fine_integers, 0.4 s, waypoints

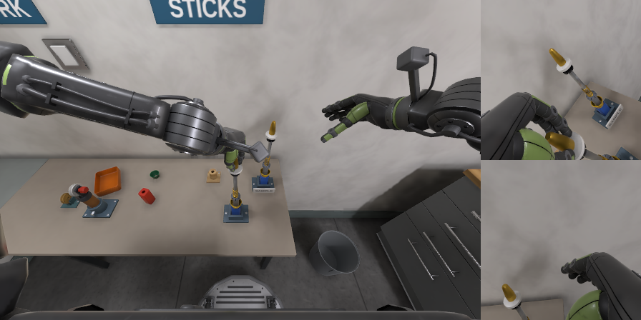R 461 -222 404, 23 63 -74, 94 -34 0, 96, tips 15 -12 123, 21 106 124, 4 106 125, -13 107 122, -28 104 102. L 397 15 321, 3 -1 -100, -92 39 -3, 12, tips 15 -33 125, 24 -61 125, 6 -60 126, -10 -42 58, -22 -41 53. Base. Head 0 49. Camera 101 -2 674, 66 0 -75, 0 -100 0
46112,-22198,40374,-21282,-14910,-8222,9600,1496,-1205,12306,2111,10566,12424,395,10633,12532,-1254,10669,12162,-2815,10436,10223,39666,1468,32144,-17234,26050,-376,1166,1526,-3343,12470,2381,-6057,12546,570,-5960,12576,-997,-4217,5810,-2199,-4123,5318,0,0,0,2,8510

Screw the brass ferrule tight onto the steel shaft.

46087,-22234,40376,-21285,-14903,-8219,9600,1492,-1201,12307,2112,10562,12425,393,10631,12533,-1256,10666,12164,-2815,10434,10224,39903,1530,32333,-8056,30051,-396,0,1546,-4043,12327,2321,-5686,12432,568,-5474,12354,-999,-4228,5753,-2172,-4145,5310,-28,38,-4,18,8502
